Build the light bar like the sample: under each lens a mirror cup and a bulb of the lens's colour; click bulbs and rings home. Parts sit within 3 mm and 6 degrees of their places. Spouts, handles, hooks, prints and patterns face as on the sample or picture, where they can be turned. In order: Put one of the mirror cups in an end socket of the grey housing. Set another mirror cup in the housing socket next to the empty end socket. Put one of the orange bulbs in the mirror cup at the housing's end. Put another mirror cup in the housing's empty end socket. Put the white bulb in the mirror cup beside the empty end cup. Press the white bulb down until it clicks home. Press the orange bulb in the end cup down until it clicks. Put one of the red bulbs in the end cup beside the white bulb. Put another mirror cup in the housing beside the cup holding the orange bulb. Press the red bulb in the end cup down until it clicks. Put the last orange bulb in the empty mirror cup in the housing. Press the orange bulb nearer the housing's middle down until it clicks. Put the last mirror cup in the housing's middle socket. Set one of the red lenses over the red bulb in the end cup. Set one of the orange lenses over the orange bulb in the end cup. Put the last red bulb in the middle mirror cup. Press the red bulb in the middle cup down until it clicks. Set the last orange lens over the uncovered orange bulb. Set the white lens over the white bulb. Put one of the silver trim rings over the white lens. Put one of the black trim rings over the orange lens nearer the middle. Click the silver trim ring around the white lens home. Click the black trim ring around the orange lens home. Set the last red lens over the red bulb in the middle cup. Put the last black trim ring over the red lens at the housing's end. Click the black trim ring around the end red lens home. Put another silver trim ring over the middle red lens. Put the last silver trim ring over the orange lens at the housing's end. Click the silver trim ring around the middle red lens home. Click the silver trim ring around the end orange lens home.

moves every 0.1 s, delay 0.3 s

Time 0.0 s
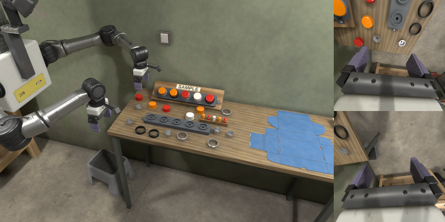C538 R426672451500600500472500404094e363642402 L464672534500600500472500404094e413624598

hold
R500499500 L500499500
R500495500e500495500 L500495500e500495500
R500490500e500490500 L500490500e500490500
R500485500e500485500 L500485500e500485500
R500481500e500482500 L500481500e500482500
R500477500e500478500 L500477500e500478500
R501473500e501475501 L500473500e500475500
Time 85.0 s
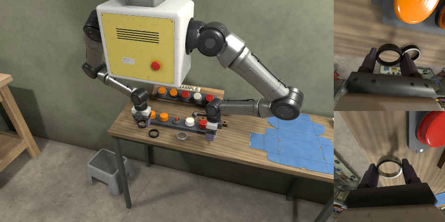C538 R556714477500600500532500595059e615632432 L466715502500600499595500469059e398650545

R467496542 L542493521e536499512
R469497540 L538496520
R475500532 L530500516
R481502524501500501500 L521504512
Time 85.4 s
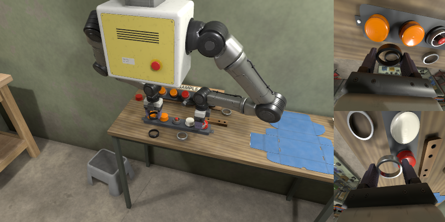C538 R542709494500600500532500595059e607645443 L483709512500600499595500469059e411650552

R489502513 L512505506501500500500
R496502505 L504504501
R499502501
hold
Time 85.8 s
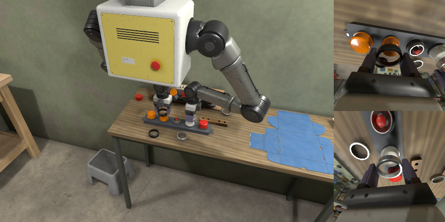C538 R532709506500600500532500595059e596654454 L494709518500600499595500469059e421649554

hold
hold
R500509499 L500509500
R500518499 L500518501
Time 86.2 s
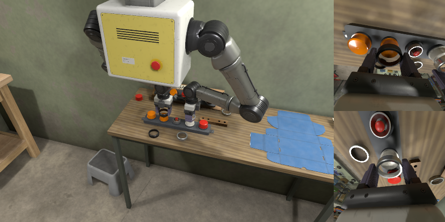C538 R532710507499600500532500595059e595655456 L494710518500600500595500469059e422650554

R500522499 L499523500
R500520500500500499500 L499521500
R501518501 L500518500e502503497
R500514500 L500514500
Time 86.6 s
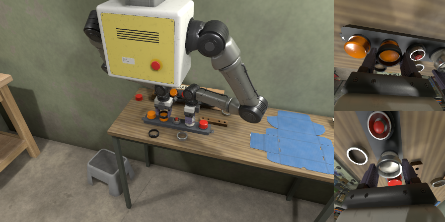C538 R532713507499600500532500595059e594656455 L494713518499600500595501469059e422651553

R500508500 L500508501
hold
hold
R501501500500500500510 L500502500500500500510
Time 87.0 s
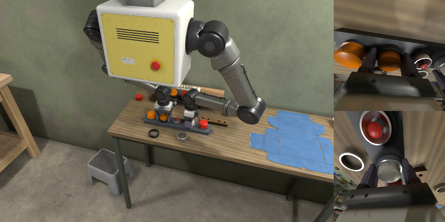C538 R532721507500600500532499595059e593657455 L494721518500600500595500469059e423652551

R501501500500500500507 L500502500500500500507
hold
hold
hold
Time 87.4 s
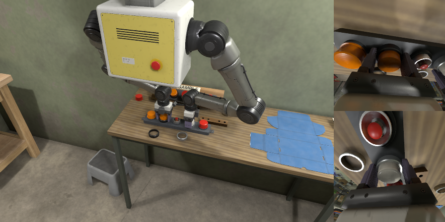C538 R532721507500600500532500595059e592657455 L494721518500600500595500469060e423652551

hold
R500499500 L500499500
R500495500 L500495500
R500492500 L500492500
R500491500 L500492500
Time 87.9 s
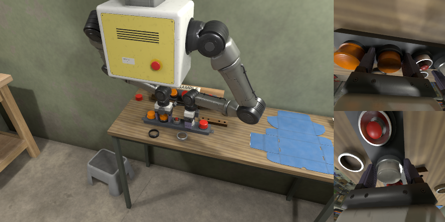C538 R532722507500600500532500595066e592657455 L494722518500600500595500469066e423652551

R499493500 L500494500
L500496500
hold
hold
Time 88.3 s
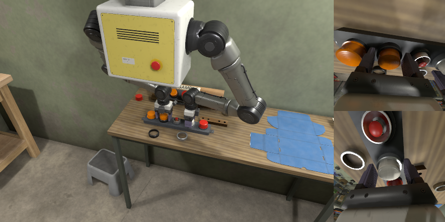C538 R532719507500600500532500595066e593657455 L494719518500600500595500469066e423652551

hold
R500500500500500500485 L500500500500500500485
hold
hold
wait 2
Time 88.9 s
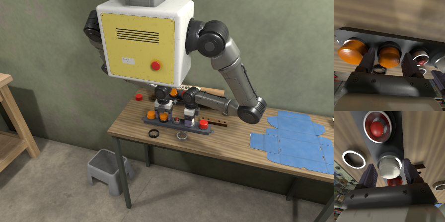C538 R532718507500600500532500595066e593657455 L494718518500600500595500469066e422652552

hold
R500503500 L500503500
R500508500 L500509500
R500511500 L500512500
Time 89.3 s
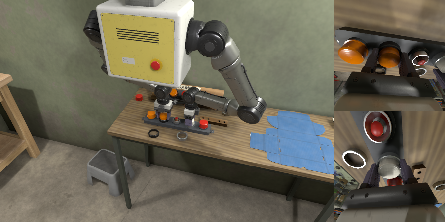C538 R532718507500600500532500595051e593657455 L494718518500600500595500469051e422652552

R500514500 L499515500
R500516500 L499516500
L500516500
R500512500 L500513500
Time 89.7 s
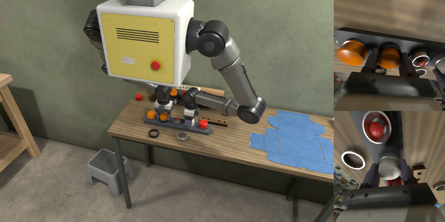C538 R532719507500600500532500595051e593656455 L494719519500600500595500469051e423652551

R500506500 L499507500
R500503500 L499504500
L499503500
hold
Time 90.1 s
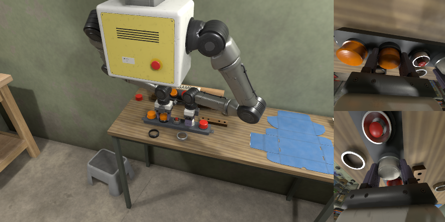C538 R532719507500600500532500595051e593657455 L494719518500600500595500469051e423652551

hold
R500497500500500500520 L500492500500500500510e501495505
R499490499 L499481500e501493508
R494480499 L499473502e499491510
R488475497 L497473505
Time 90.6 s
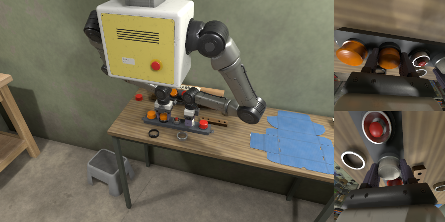C538 R532719507500600500532500595051e593657455 L494719518500600500595500469051e422652551

R478479494 L489483518
R470488492 L479495531
R463498491 L471505543
R460506490 L468508547e465476514
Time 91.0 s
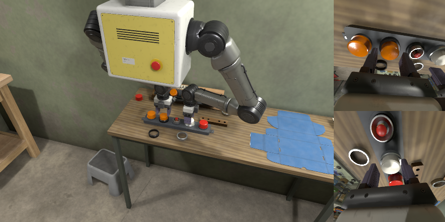C538 R530712506500600500532500595059e593657456 L494710519500600500595500469059e422649555

R461511489 L468509549
R461512489 L468509549
R461513490 L468509549
R461513489 L467510549
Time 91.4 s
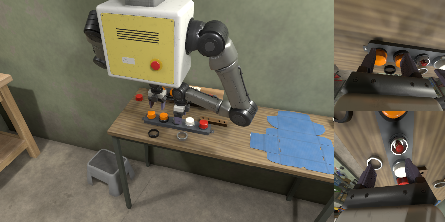C538 R516710503500600500532500595071e583662456 L483710535500600500595500469061e409641560

R461513489 L467510549e477479506
R462512490 L468509548
R465512491 L469508548
R470510493 L470508545
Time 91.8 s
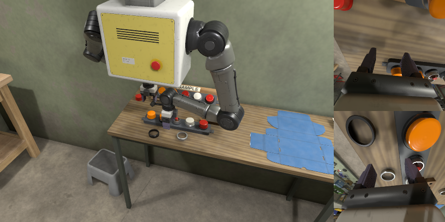C538 R500715498500600500532500595071e570667456 L470713555500600500595500469061e396632562

R477508493 L475507538
R484505495 L482506529
R492503497 L489504517
R496501499 L496502508
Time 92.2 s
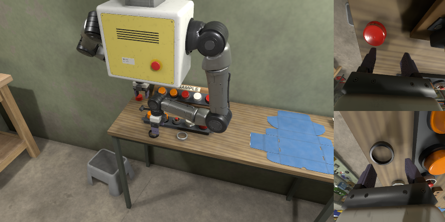C538 R485720494500600500532500595071e558671456 L456717574500600500595500469061e389625564

hold
hold
hold
R501509500 L500507499
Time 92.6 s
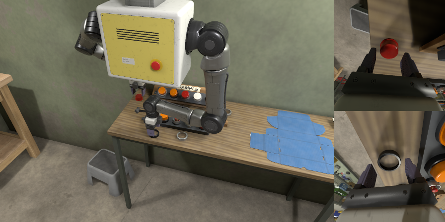C538 R481721492500600500532500595071e553671456 L451719582500600500595500469061e387624564

R501517500 L500513499
R501516500 L500517499
R500509500 L500517499e508506500
L499512500
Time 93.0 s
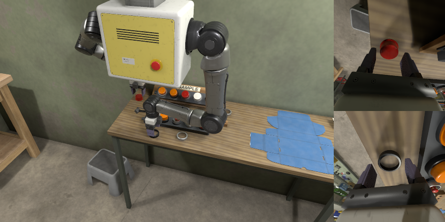C538 R481722492500600500532500595071e553671456 L451719582500600500595500469061e388624564

L500505501
hold
hold
hold
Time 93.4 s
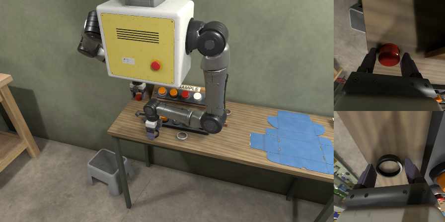C538 R481727492500600500532500595071e553671456 L451725582500600500595500469061e391627564

R500500500500500500483 L500500500500501500482
hold
L500500500500500500500
hold
hold
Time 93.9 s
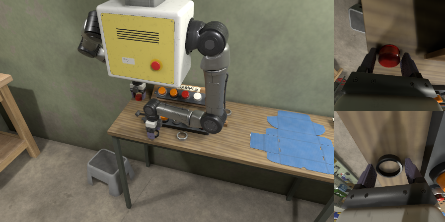C538 R481727492500600500532500595071e553671456 L451726582500600500595500468061e391627564

hold
hold
L500501500500500500495
R501497500500500500493 L500496499
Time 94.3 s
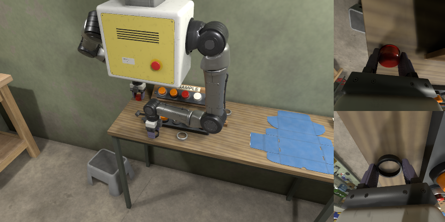C538 R481727492500600500532500595059e553671456 L451726582500600500595500468047e391627564

R502490500 L501487499
R506482501 L507481492
R514474502 L519480480
R525473503500500500504 L529484467
R535477503 L536488460
R541484505 L538490456e521513501
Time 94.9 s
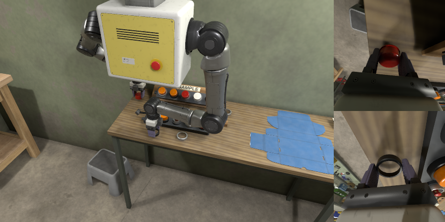C538 R481723492500600500532500595059e554671455 L451722581500600500595500468047e389625564

R544490505 L538491456e525515501
R545493505 L538491456e528517500
R544495505 L537492456e530519498
R544495505 L538492456
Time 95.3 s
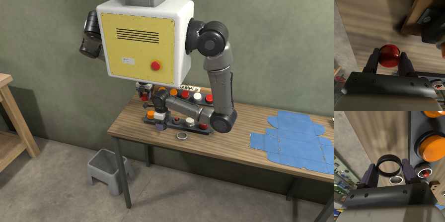C538 R494713494500600500532500595059e566669454 L465716566500600500595500468047e394629564

R545495505 L538492457
R545495505 L538491457
R545495505 L537491457e540519491
R544495505 L538491456e543518489
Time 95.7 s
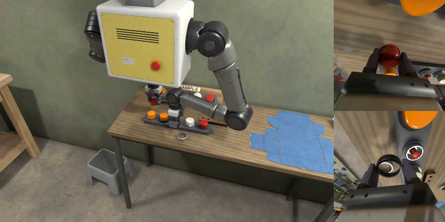C538 R510711496500600500532500595059e581663453 L479713550500600500595500468047e406636563

R545495505 L538492456e544517486
R543496504 L536493458
R539498504 L534495461
R532501504 L527501469
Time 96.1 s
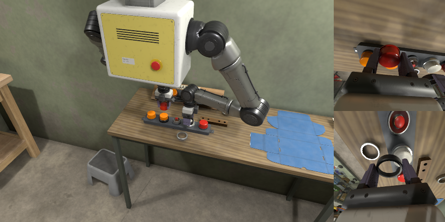C538 R531709499500600500532500595059e596654450 L497709531500600500595500468047e423645560

R524505503 L517508480
R514506502 L507511491
R505505501 L502508497
L500504499
